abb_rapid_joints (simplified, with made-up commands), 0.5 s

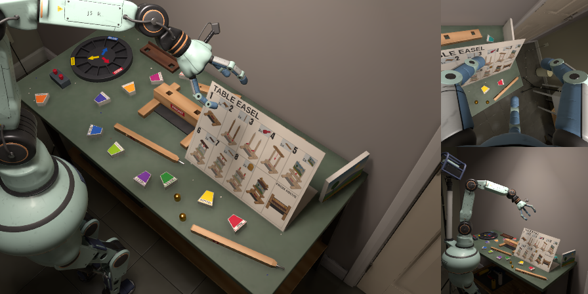R joints 35 0 104 -30 33 116, 417 -378 454, 35 -62 -70, -70 -67 25, 103, tips 0 -63 147, 50 29 147, -50 29 147. Torso joints 308. Base. Camera -184 -900 1304, 43 39 -81, 67 -75 0
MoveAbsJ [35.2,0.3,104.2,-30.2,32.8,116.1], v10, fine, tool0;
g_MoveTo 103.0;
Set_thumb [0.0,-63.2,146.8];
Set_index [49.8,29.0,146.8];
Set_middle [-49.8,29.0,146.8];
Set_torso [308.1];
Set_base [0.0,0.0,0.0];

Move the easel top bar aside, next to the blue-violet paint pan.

MoveAbsJ [30.7,7.6,101.1,-22.8,30.0,93.6], v200, fine, tool0;
g_MoveTo 71.7;
Set_thumb [0.0,-47.7,146.8];
Set_index [36.9,20.7,146.8];
Set_middle [-36.9,20.7,146.8];
Set_base [-0.2,-0.1,0.0];
